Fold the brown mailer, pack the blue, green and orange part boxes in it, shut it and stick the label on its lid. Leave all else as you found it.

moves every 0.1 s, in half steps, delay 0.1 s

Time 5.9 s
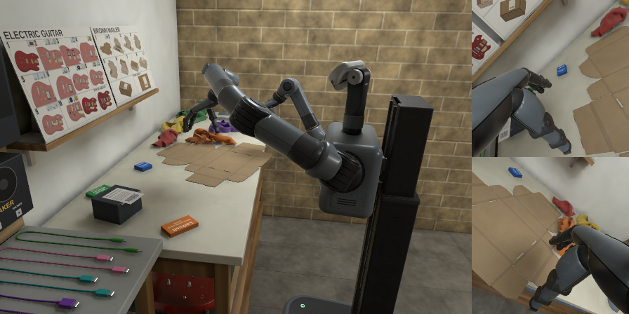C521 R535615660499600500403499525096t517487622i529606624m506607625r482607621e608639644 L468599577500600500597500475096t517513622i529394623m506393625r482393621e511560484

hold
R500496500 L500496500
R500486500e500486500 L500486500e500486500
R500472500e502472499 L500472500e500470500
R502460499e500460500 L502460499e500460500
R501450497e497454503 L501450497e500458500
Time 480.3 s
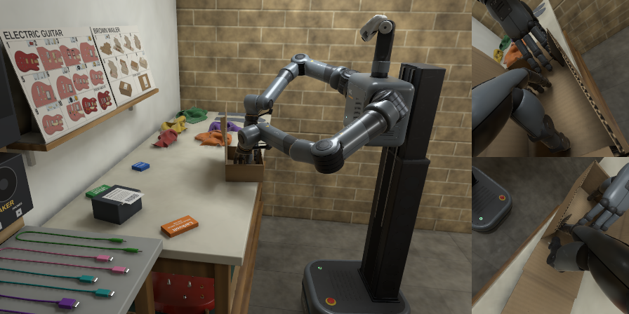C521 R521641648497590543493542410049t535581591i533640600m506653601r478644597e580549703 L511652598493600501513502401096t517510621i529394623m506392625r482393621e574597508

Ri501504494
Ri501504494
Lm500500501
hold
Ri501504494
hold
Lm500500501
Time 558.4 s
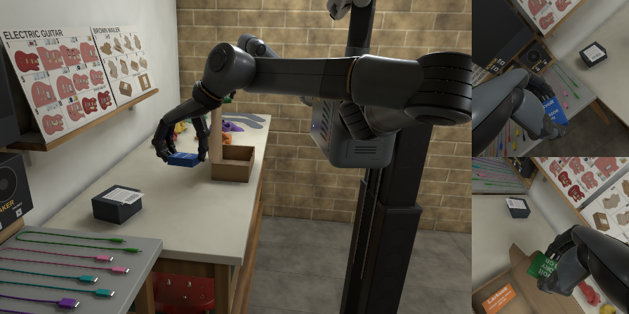C521 R482567586500600500406500466039t517516623i526571625m506571624r485571621e569571622 L479567420500600500599500484051t517492624i526425625m506425624r485425621e589520374

B500500579
B500500577
B500500575
B500500572
B500500569
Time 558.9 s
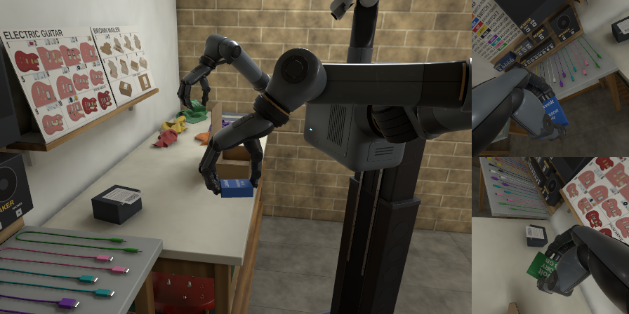C521 R462567549500600500420500439039t517516623i526571625m506571624r485571621e535571608 L508567389500600501599500514051t517492624i526425625m506425624r485425621e625520377

R501498502 L501500502 B500500565
B500500562
B500500558
B500500555
Li500508499 B500500551
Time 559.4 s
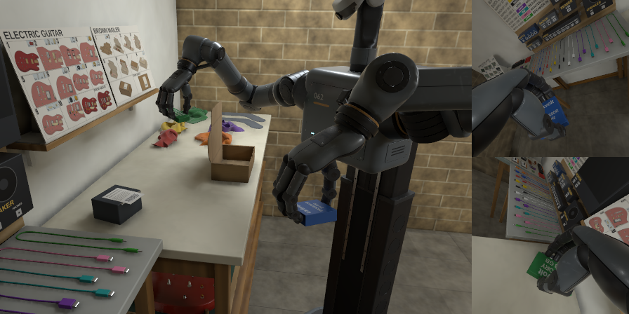C521 R454567515500600500437500422039t517516623i526571625m506571624r485571621e511571591 L537567371500600500593500537051t517492624i526425625m506425624r485425621e653520387

B500500546
R501500502 L498498501 B500500541
B500500537
B500500533
B500500528
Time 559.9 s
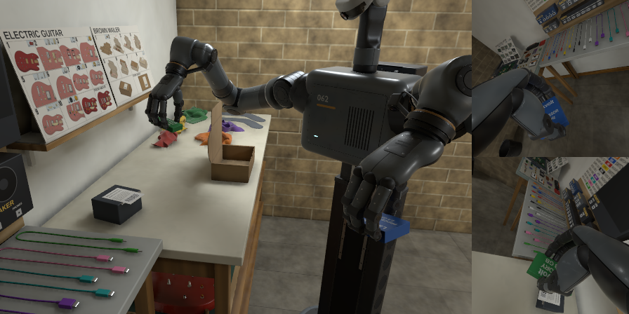C521 R453567492500600500451500413039t517516623i526571625m506571624r485571621e498571577 L559567363500600500585500552051t517492624i526424625m506425624r485425621e669520397

B500500523
B500500518
R499500503 L498500501 B500500514
B500500509
hold
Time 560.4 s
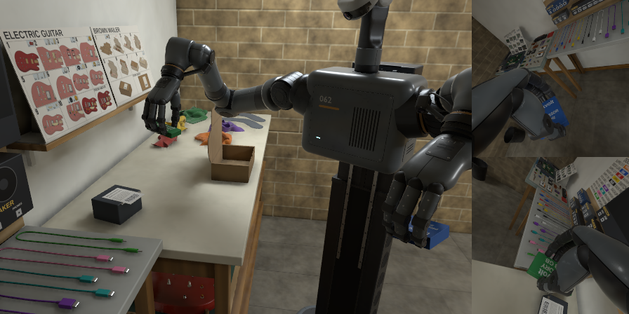C521 R454567481500600500458500409039t517516623i526571625m506571624r485571621e493571570 L569567360500600500581500558051t517492624i526424625m506425624r485425621e676521402

B496500500
B488500499
B478500500
L505496509498502501500 B469500500
B460500500
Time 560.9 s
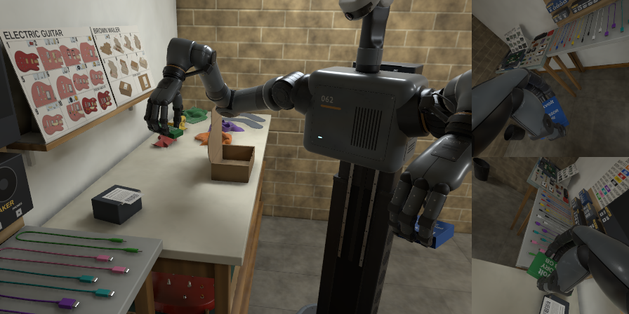C521 R458567485501600501458501409039t517516623i526571625m506571624r485571621e499571577 L573568364500600501581499559051t517492624i526424625m506425624r485425621e681521409

B453500500
B447500500
B442500501
Ri500491498r499497499 L503498501 B437500501
B434500501
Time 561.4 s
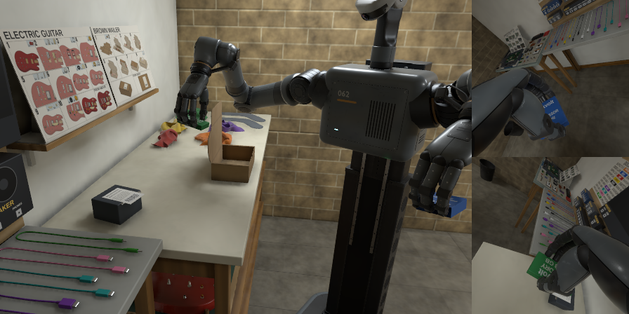C521 R477567507500600500458500409039t517516623i526571625m506571624r485571621e518571600 L592567387500600500581500558051t517492624i526424625m506425624r485425621e701521433

B432500501
B432500501
B434500501
Rt500517498i500492499r499499500 B436500500
B440500500
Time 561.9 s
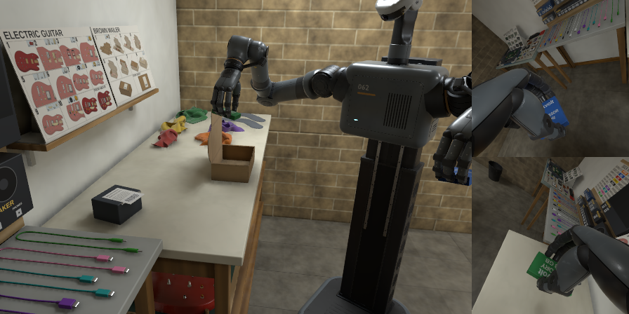C521 R501567536500600500458500409039t517516623i526571625m506571624r485570621e541571628 L616567416500600500581500558051t517492624i526424625m506425624r485425621e725520462

B445500501
B451500501
B458500500
B466500500
B475500500
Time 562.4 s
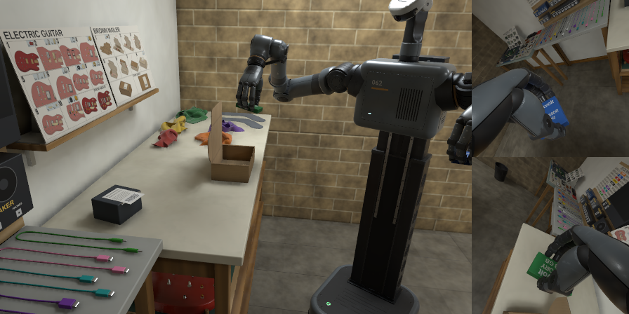C521 R519567558500600500458500409039t517516624i526571625m506571624r485571621e558571648 L634567438500600500581501558051t517492624i526424625m506425624r485425621e741520482

B484500500
hold
B499500496
B500500488
B500500478
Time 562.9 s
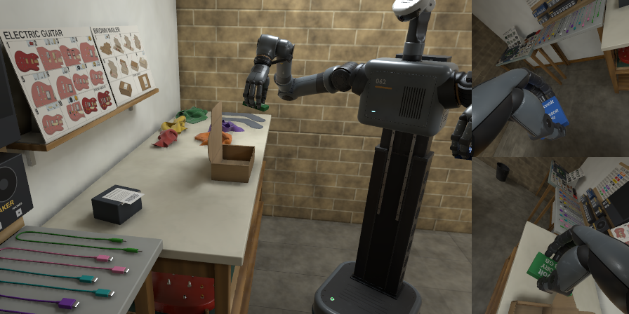C521 R522567562500600500458500409039t517516624i526571625m506571624r485571621e561571653 L637567442500600500581500558051t517492624i526424625m506425624r485425621e743520484

R502498506 L499498504 B500500469
B500500460
R499500504 B500500453
B500500446
L497500499 B500500440
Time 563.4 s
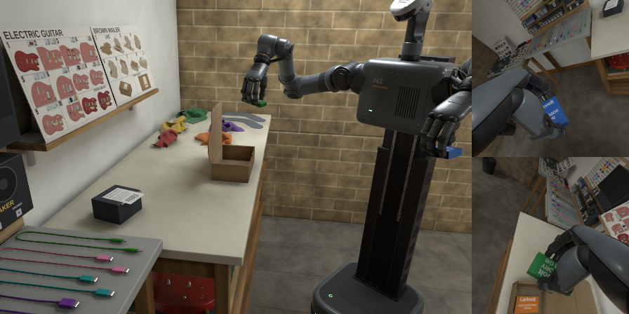C521 R521567584500600500445500416039t517516624i526571625m506571624r485571621e574571668 L617567448500600500589500546051t517492624i526424625m506425624r485425621e726521472

B500500434
L499498503 B500500430
R501500504 B500500426
Rt502517497i500491498r499498500 B500500422
B500500420
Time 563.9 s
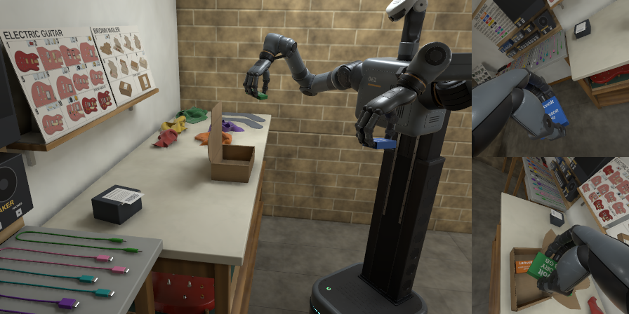C521 R526567621500600500425500433039t517516624i526571625m506571624r485571621e601571689 L583567465500600500598500521051t517492624i526424625m506425624r485425621e694521459

B500500419
B500500420
B500500421
B500500423
B500500426
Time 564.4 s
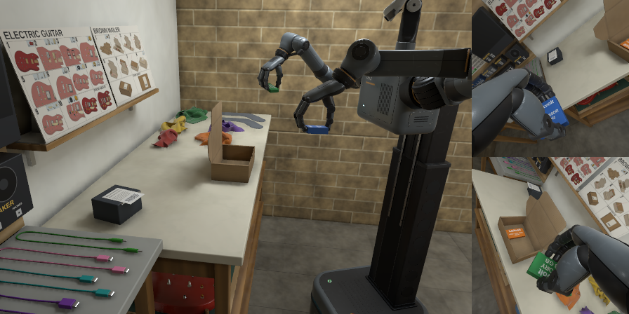C521 R545567661500600500409500459039t517516624i526571625m506571624r485571621e637571703 L552567495500600500600500490051t517492624i526424625m506425624r485425621e656521456

B500500430
B500500436
B500500442
R499498498 B500500449
L501500497 B500500456
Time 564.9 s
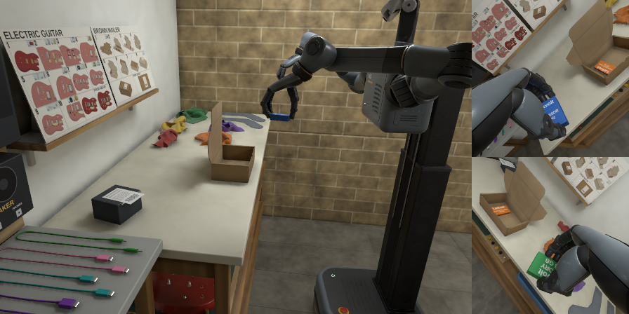C521 R568567688500600500401500483039t517516624i526571625m506571624r485571621e666571706 L534567525500600500594500466051t517492624i526424625m506425624r485425621e626521461

B500500464
Ri500492498r499497499 B500500472
R499500498 L501500497 B500500481
B500500491
Ri500491498r499498500 L501500497
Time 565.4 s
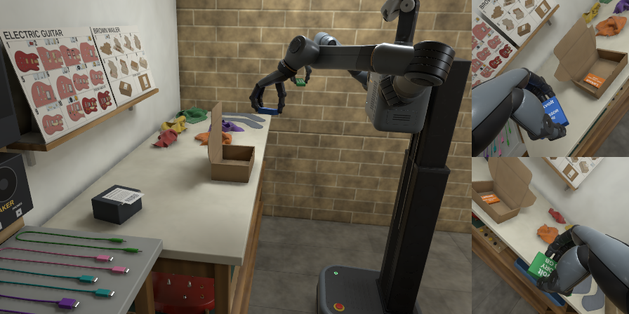C521 R581567698500600500400500494039t518516624i526571625m506571624r485570621e678571705 L528567540500600500590500456051t517492624i526424625m506425624r485425621e616521466

R499498498
hold
hold
R500500500
hold
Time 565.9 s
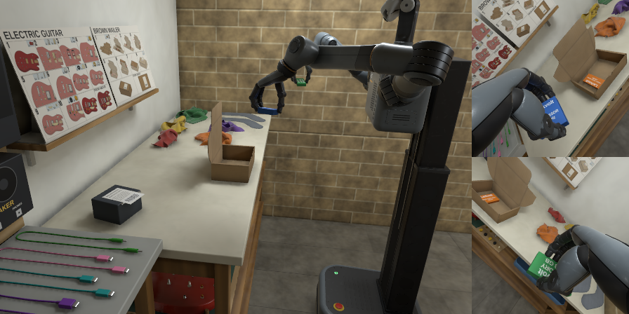C521 R581567698500600500400500494039t518516624i526571625m506571624r485570621e678571706 L529567540500600500590500456051t517492624i526424625m506425624r485425621e616521465

hold
R500504500 L500504500
R500516500e500516500 L500516500e500516500
R500532500e500534500 L500532500t500484498i500508499m500506498r499501500e500534500
R500546500t500517497i500491498r499498499e502544499 L500546500e500542500
R500548500e503546497 L500550500e500542500
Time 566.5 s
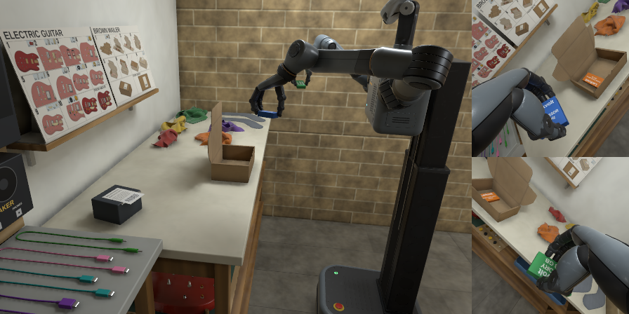C521 R581572698500600500400500494039t518516624i526571625m506571624r485570621e678577705 L529572540500600500590500456051t517492624i526424625m506425624r485424621e616527465

R502544499e502542499 L500544500e500540500
R502540499i500492498r499498500e500540500 L500538500e500540500
R500538500e498540501 L502540499e500540500
R500532500e497536503 L502532499e500540500
R500518500e495524504 L500518500e500530500
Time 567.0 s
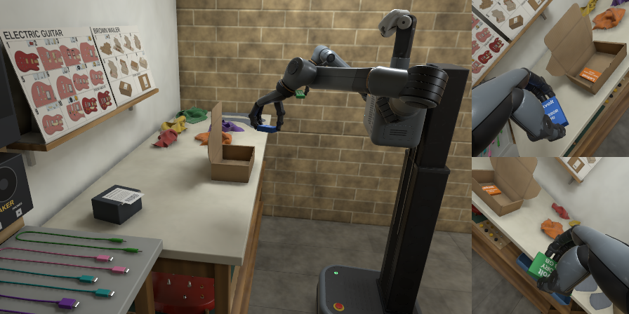C521 R581584698500600500400500494039t517516624i526571625m506571624r485571621e678589705 L529585540500600500590500456051t517492623i526424625m506425624r485424621e616538465

hold
hold
hold
hold
R494502494 L496506501
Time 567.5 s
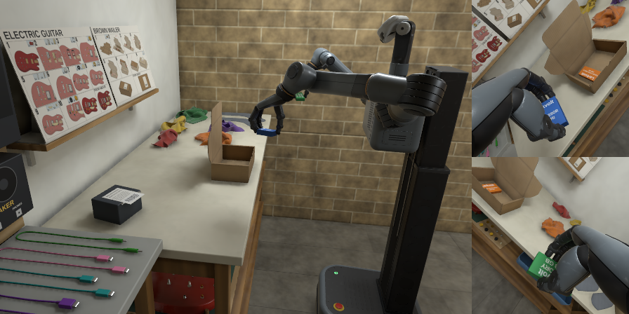C521 R581586698500600500400500494039t517516624i526571624m506571624r485571621e678590706 L529586540500600500590500456051t517492623i526424625m506425624r485424621e616539465

R467504467498502501500 L478528510504498499500
R437508438496504499500 L460552519509496495500t502484499i500508499r499501500
R420510420496506499500 L450564520511496494500
R420510418496506501500 L447566519511496496500
R428508424494504502500e453414517 L452560521509496497500
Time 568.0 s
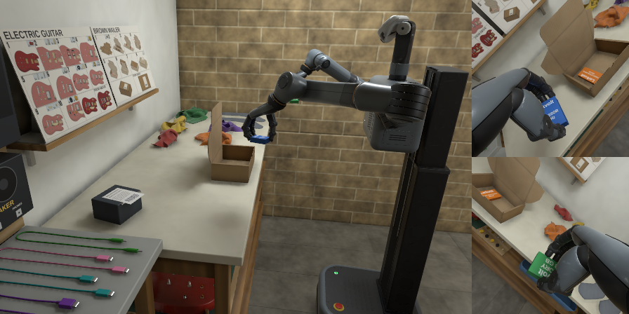C521 R567588684501600497400501498039t517516624i526571624m506571624r485571621e668576711 L520597544503600506591500458051t517492623i526424625m506425624r485424621e604548467

R434506428494504502500e448406510 L459554521509496497500
R442506438495504504500e444438503 L464550517510496499500
R444506446495504504500i500492499r499497499e430498502 L465546515508496499500
R447508447494504502500e417536500 L467542516506496498500
R440514439496504501500 L477528513504498499500
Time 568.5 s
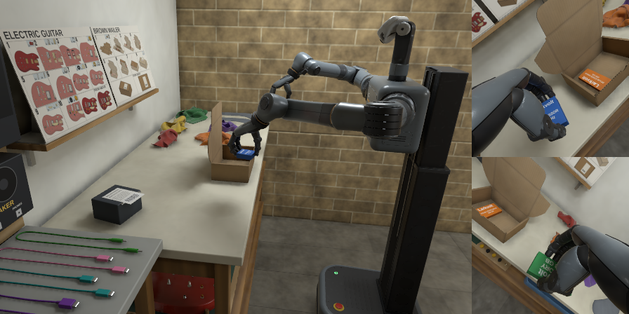C521 R550590666500600493400501502039t517516624i526571625m506571624r485571621e649567712 L509612549506599515592500461051t517492623i526424625m506425624r485424621e593559470

R433526431496504501500i500492498r499498500 L491512505
R432538424495504504500i500492498r499498500
R433546426497504503500
R435554430496504501500
R435558432494506502500
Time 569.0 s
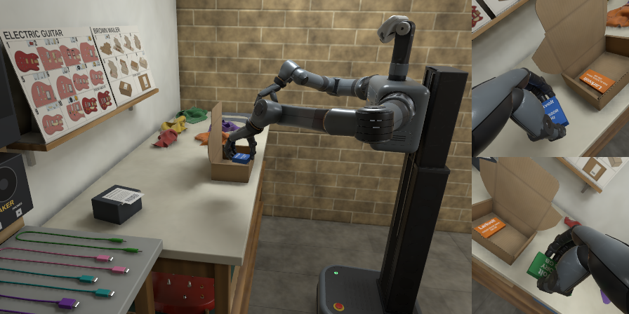C521 R532599647500599490400501506039t517516624i526571625m506571624r485571621e623581704 L507615550507599516592500462051t517492623i526424625m506425624r485424621e592560471

R436558434
R438558433497504503500
R438558433494506502500
R436558434494506502500
R436558434497504503500
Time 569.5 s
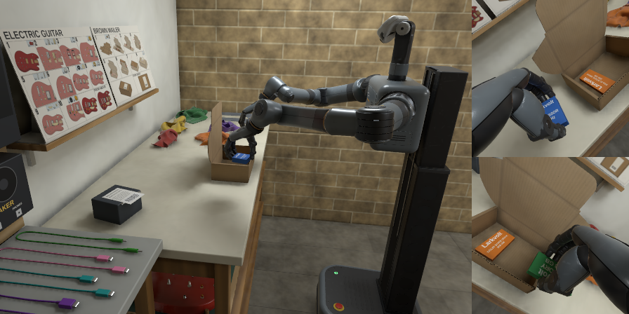C521 R514615629499599485401501511039t517516624i526571625m506571624r485571621e606590688 L507615550507599516592500462051t517492623i526424625m506425624r485424621e592560471

R437558436497504503500
R457540456
R484518485
R498502501498502501500
L503498501
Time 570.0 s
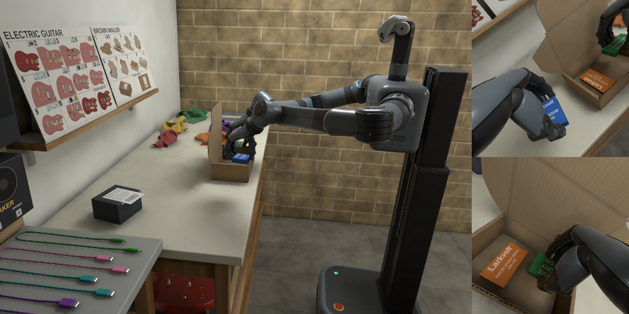C521 R502626617498599484401500513039t517516624i526571625m506571624r485571621e599594678 L507615550507599516592500462051t517492623i526424625m506425624r485424621e592560471

hold
R493526505e503504501
R485558505e504514494
R487576507e507526489
R495580504e511530490
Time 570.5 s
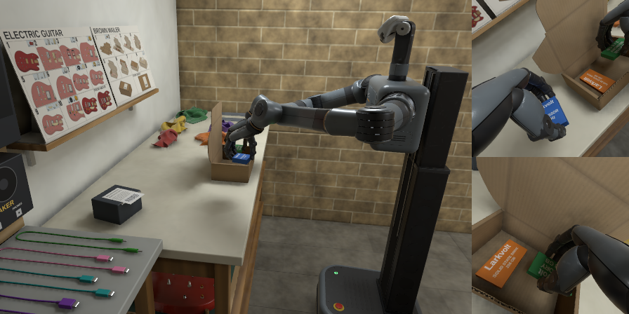C521 R500634618498599483401501513039t517516624i526571625m506571624r485571621e599597676 L507615550507599516592500462051t517492623i526424625m506425624r485424621e592560471

R502568499e510526492
R502546499499500503500
R501524502
R500508500
hold
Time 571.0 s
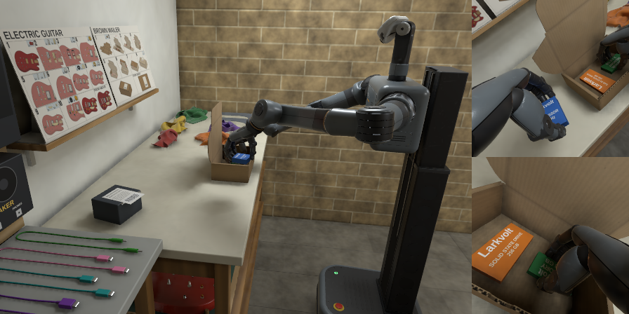C521 R500647618498598483401500513039t517516624i526571625m506571624r485571621e601601675 L507615550507599516592500462051t517492623i526424625m506425624r485424621e592560471

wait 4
R501500502
Lt500484499i500508499r499501500
hold
Rt502517498i500492499r499497499
hold
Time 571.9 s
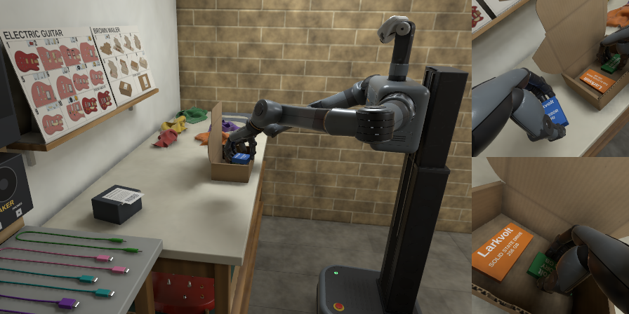C521 R500647618497598483401500513039t517516624i526571625m506571624r485571621e601601675 L507615550507599516592500462051t517492623i526424625m506425624r485424621e592560471

Rt501511498i500495499m500496499r499498500
Rt500503500i500499500m500499500r500500501
Rt499499500i500501500m500501500r500501500
Rt499499500i500501500m500502500r500502500
Rt499499500i500502500m500502500r500503500
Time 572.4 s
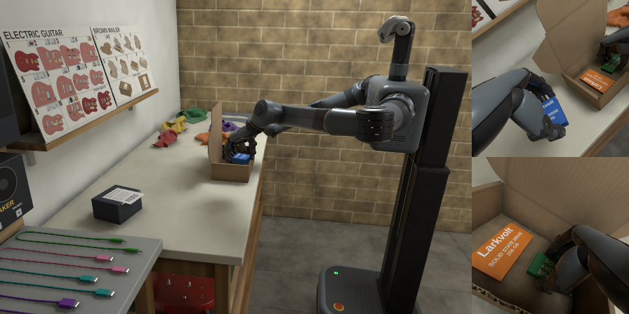C521 R500647618497598483401500513042t517514624i526573625m506572624r485571621e601601675 L507615550507599516592500462051t517492623i526424625m506425624r485424621e592560471

Rt500498500i500503500m500503500r500503500
Rt500494500i501508500m500508500r499509500
Rt500491500i501512500m500512500r499513500
R500500500t500495500
hold
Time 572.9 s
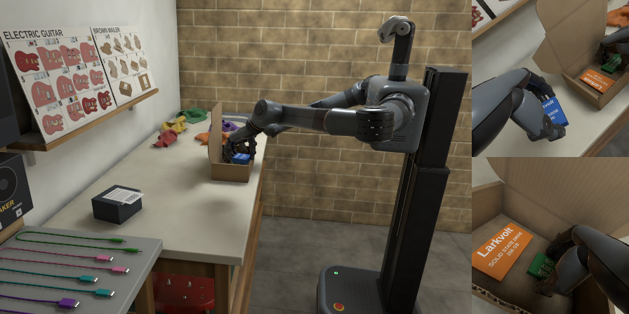C521 R500648618497598483401500513061t517506624i527584625m506584625r484584621e601601675 L507615550507599516592500462051t517492623i526424625m506425624r485424621e592560471

Rt500501500
Rm500501500
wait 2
R500456500 L495508544500492500500
R501410502502500499500 L487520589502486499500t502483499i500508499r499502500
R504396511504500501500 L483524608500484500500
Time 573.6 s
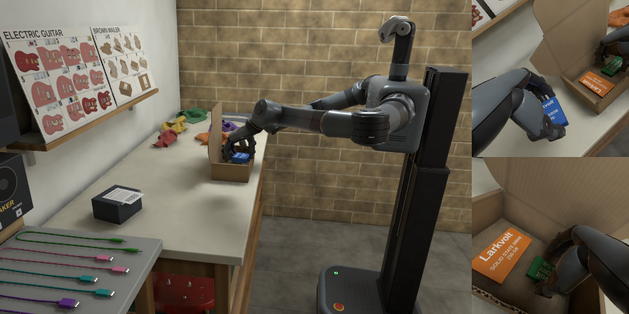C521 R500638618497599483401500513062t517507624i527586625m506586624r484586621e600598676 L506617560506598517594500467051t517492623i526424625m506425624r485424621e586565475

R511408524509496501500e497456527 L483524608500482500500
R521428548518492504500e510458541 L485522607500482500500
R531448570525488506500e525464553 L487522605501484502500
R533460581530486506500 L487524607501484502500
R534464583532486507500 L487522600501484502500
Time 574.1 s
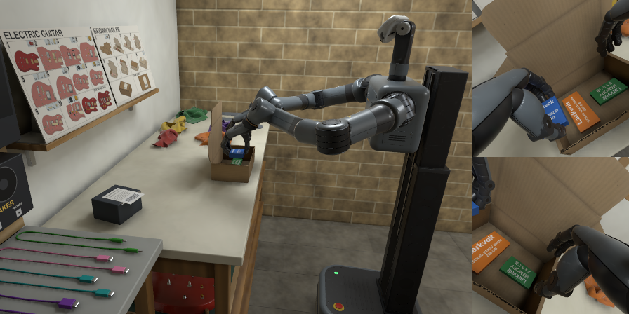C521 R506619633493600502400493504062t517507624i527586625m506586624r484586621e604588688 L501624589504598517598499482051t518492623i526424625m506425624r485425621e569578496

R534468583532488507500 L493514562498490501500
R533468581532488507500
R535466579532486507500
R532468571530486506500 L501498497503500501500
R519480546518492502500
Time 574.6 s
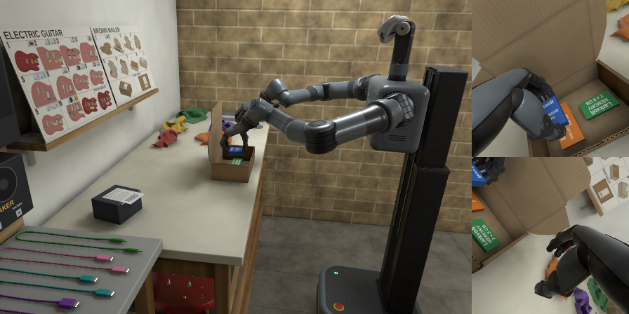C521 R515610656483594530402486488062t517507624i527586625m506586624r484586621e618580701 L500625596503598517599500487051t518492623i526424625m506425624r485425621e566580504

L501500502
hold
R499500498
hold
hold
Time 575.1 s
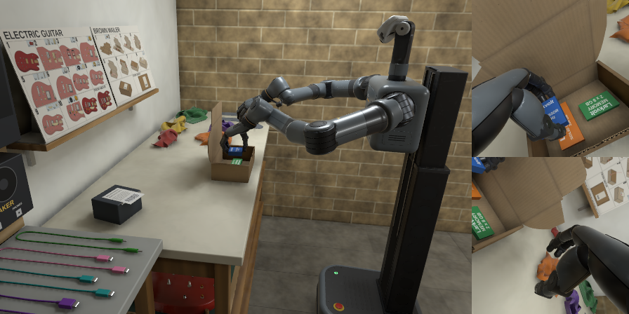C521 R516609658483593532402487487062t517507624i527586625m506586624r484586621e619579702 L500626597503598518599500487051t518492623i526424625m506425624r485425621e566581503

hold
R501500502
hold
hold
L487530505
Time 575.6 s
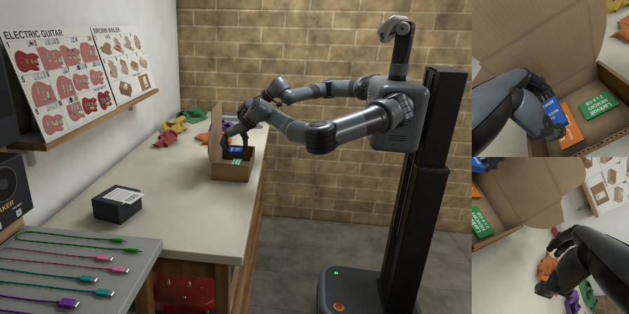C521 R516609659483593532402487487062t517507624i527586625m506586624r484586621e619579702 L500626597503598517599500487051t518492623i526424625m506425624r485425621e566581503

L476562511
R498500501 L482576509
L494574502
L501558497t500484499i500508499r499502499e506522504
L501538497i500508499r499502499e503512503
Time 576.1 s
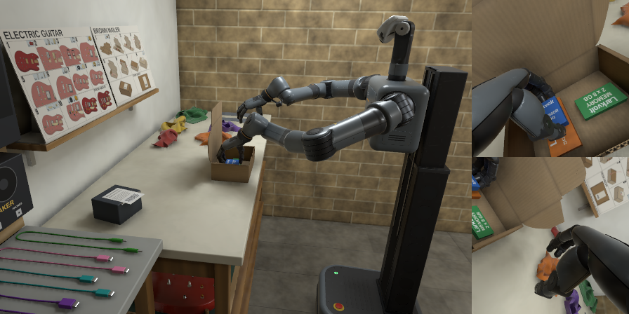C521 R516609659483593532402487487062t517507624i527586625m506586624r484586621e619579702 L497643598503598517599499486051t518492623i526424625m506425624r485425621e567588508

L500516500i500508499r499502500
Li500508499r499501500
hold
hold
L502500499t500488500i500506499m500505499r499501500
Lt500496500i500502500m500502500
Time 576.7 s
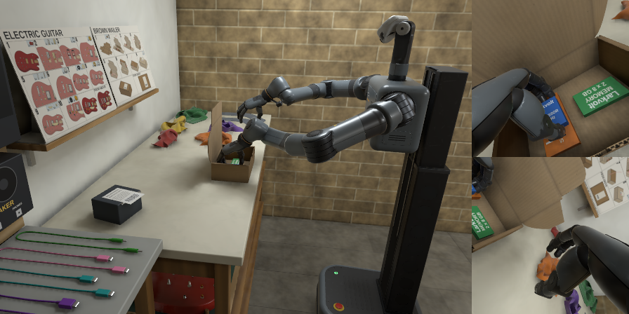C521 R516609659483593532402487487062t517507624i527586625m506586624r484586621e619579702 L497645598503598517599500487051t517492623i526424625m506425624r485424621e567589508

Lt500501500i500499500m500499500r500499500
Li500498500
Lt500501500i500498500m500498500r500497500
Lt500502500i500497500m500497500r500497500
Lt500505500i501493500m500492500r499493500
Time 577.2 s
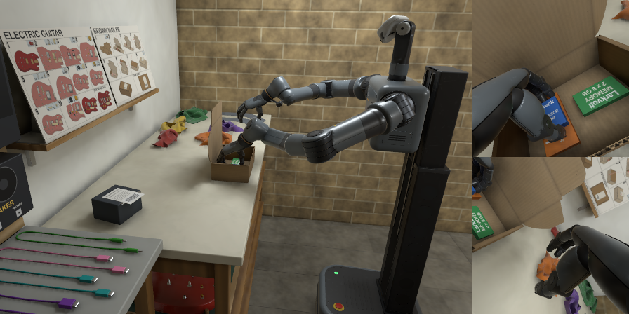C521 R516609659483593532402487487062t517507624i527586625m506586624r484586621e619579702 L497646598503598517599500487055t517494623i526422625m506423624r485423621e567589508

Lt500509500i501486500m500486500r499486500
Lt500505500
Lt500501500
Lt500497500
hold
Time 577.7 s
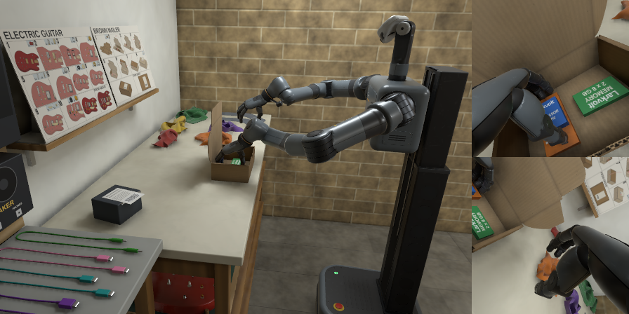C521 R516609659483593532402487487062t517507624i527586625m506586624r484586621e619579702 L497646598503598517599500487074t517499623i528408625m506408624r483408621e567589508

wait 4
L498500501
hold
hold
R471482496490496495500t500501500i500499500m500497500r500497500e480484492 L500502500m500499500
R440464492477490489500t500503500i500496500m500495500r500495500
R430456489471488485500
R429458487473488484500t500503500i500496500 L501502497
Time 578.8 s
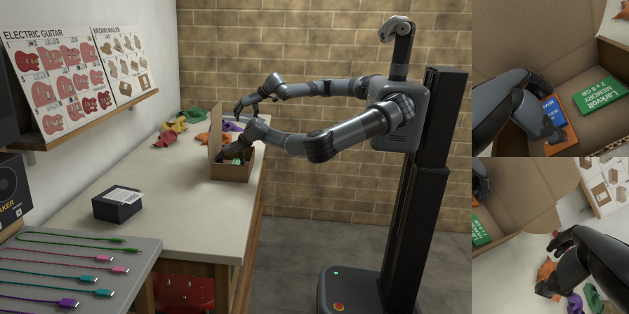C521 R508604657487597521402491484058t517509624i527584625m506583625r484583621e612575698 L497646598503598517599500487074t517499623i528408625m506408624r483408621e567590508

R431462484474488486500t500499500i500501500m500499500 L502502499
R431470480472488487500t500508499i500496499m500497499
R429476479472490487500t500501500i500499500m500499500 L502502499
R430482476474490488500t500505500i500496500m500499500
R436494474475490490500t500499500i500501500m500502501
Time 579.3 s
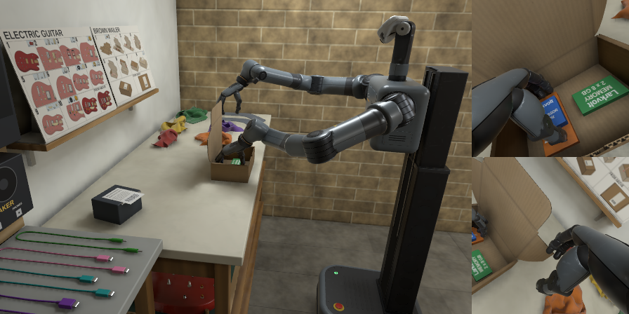C521 R489596652501600493403499474050t517513624i527580625m506580624r484581621e594570681 L497646598503598517599500487074t517499623i528408625m506408624r483408621e567590508

R446508475478490491500m500501500
R467526480487494494500 L503502501
R491542486
R503550490500500500500
R504550494 L503504501
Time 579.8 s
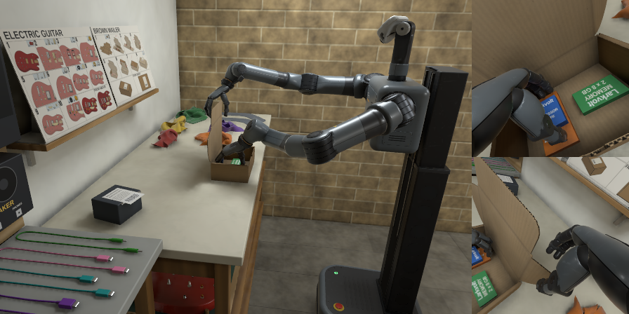C521 R480602645508598480405502468052t517513624i527581625m506581624r484581621e587570668 L497646598502598517599500487075t517499623i528408625m506407624r483408621e567590508

R502534493 Lm500501500
R501514496
hold
Lm500501501
hold
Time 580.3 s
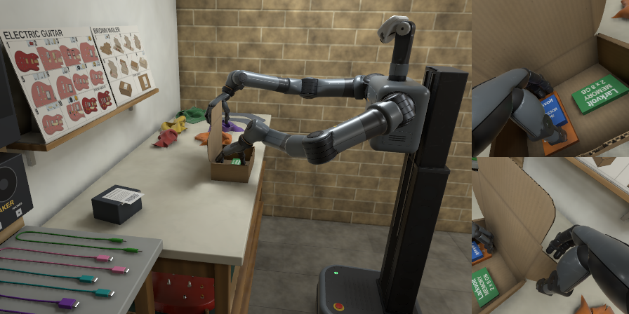C521 R480607644508598480405502468052t517513624i527581625m506581624r484581621e587572669 L498647598502598517599500486075t517499623i528408625m506407624r483408621e567590508

hold
hold
R497502499
Lm500501500
hold
hold
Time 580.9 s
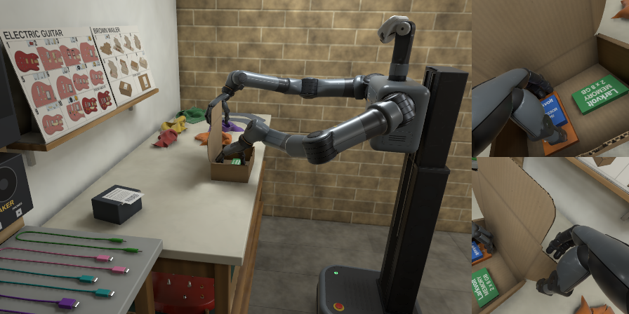C521 R480608644508598480405502468052t517513624i527581625m506581624r484581621e587572669 L497646598502598517599500487074t517499623i528408625m506408625r483408621e567590508

Rt500505500i500495500m500496500r500496500
Rm500495500r500495500
Rt500505500i500495500r500495500
Rt500504500i500495500m500495500r500495500
Rt500504500i500495500m500495500r500495500
Rt500504500i500495500r500495500
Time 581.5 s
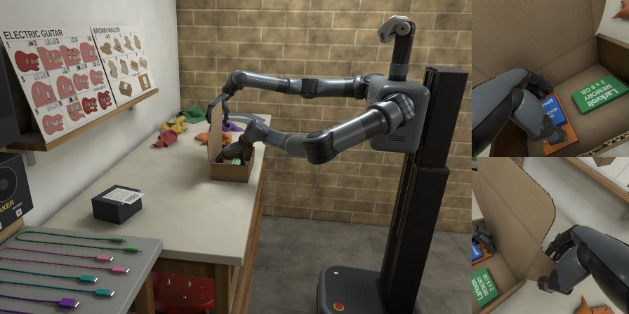C521 R480608644508598480405502468039t517519624i526574625m506575624r485575621e587572669 L497646598502598517599500486074t517499623i528408625m506408625r483408621e567590508

Rt500504500i500495500m500495500r500494500 Lm500502500
Rt500504500i500495500m500496500r500494500
Rt500504500i500495500m500496500r501494500
Rt500504500i500495500m500495500r501494500
Rt500505500i500495500r501494500
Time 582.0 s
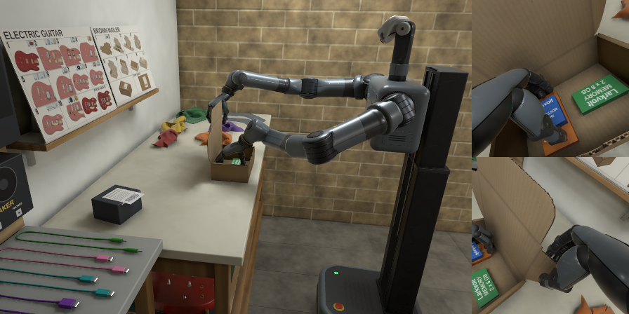C521 R480608644508598480405502468027t517524624i525567625m506568624r486566621e587572669 L497646598502598517599500486074t517499623i528408625m506408624r483408621e567590508

Rt500505500i500495500m500495500r501494500 Lm500501501
Rt500505500i500495500m500495500r501494500
Rt500505500i500495500m500495500r501494500
Rt500505500i500495500m500495500r501494500
Rt500505500i500495500m500495500r501494499
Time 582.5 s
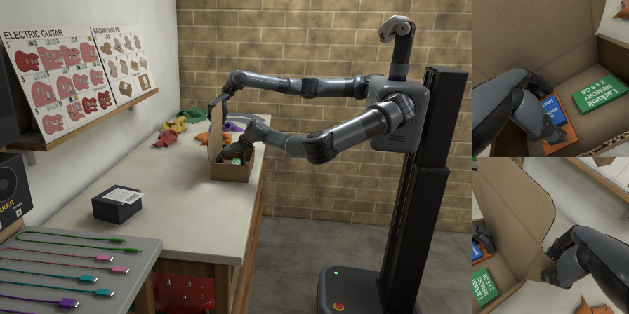C521 R480608644508598480405502468012t517531624i525559625m506560624r487557621e587572669 L497646598502598517599500486074t517499623i528408625m506408625r483408621e567590508

Rt500505500i500495500m500495500 Lm500501500
Rt500506500i499495500m500495500
Rt500500499i500496500m500495500
Rt500505498i500498499m500500499
Rt501514495i500494497m500499498
